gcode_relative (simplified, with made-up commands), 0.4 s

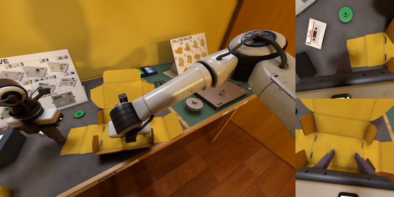R 433 3 18, 42 -1 -91, -2 -100 0, 85. L 459 308 18, 5 0 -100, -4 -100 0, 0. Base. Camera 151 -15 455, 75 -13 -65, -17 -99 0

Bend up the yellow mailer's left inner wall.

T1 G91 G1 X0.0 Y0.0 Z0.0 A0.0 B0.0 C0.0 S85.5
T2 G91 G1 X-0.3 Y-10.2 Z-5.4 A0.0 B0.0 C0.2 S0.3
